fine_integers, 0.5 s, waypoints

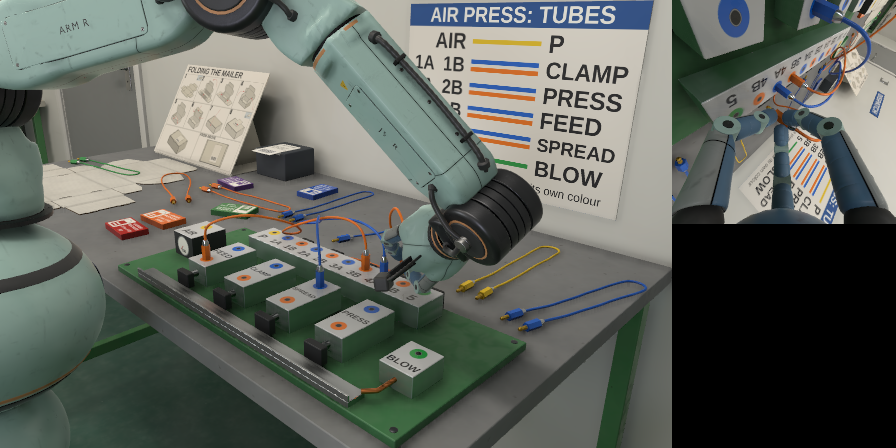R 306 -442 88, 57 64 -51, 36 37 86, 9, tips 0 -18 147, 10 1 145, -10 2 145. Base. Camera -382 -778 406, 78 52 -34, 55 -83 0
30590,-44192,8753,9064,22974,13192,893,0,-1757,14681,957,94,14512,-1006,171,14494,0,0,0

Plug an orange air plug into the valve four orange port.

30667,-44136,7428,9081,22900,13349,0,0,-1751,14681,-517,-104,13778,391,62,13771,-12,-13,-3
